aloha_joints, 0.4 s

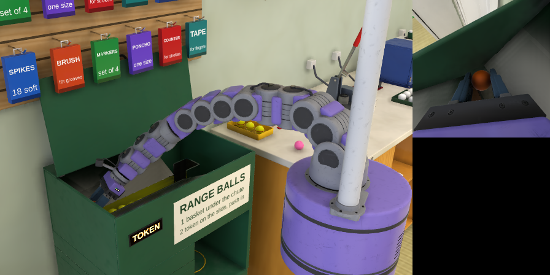R joints 13 31 -10 9 -110 -11 -100, 799 176 942, 46 57 -68, 77 -64 -2, 40. Torso joints 274. Base. Camera -182 1231 1850, 42 -81 -42, -89 -46 1
[0.226, 0.543, -0.172, 0.161, -1.918, -0.188, -1.744, 0.43, 0.274, 0.000, 0.000, 0.000]

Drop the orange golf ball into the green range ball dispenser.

[0.222, 0.557, -0.172, 0.150, -1.926, -0.183, -1.746, 0.59, 0.274, 0.000, 0.000, 0.000]
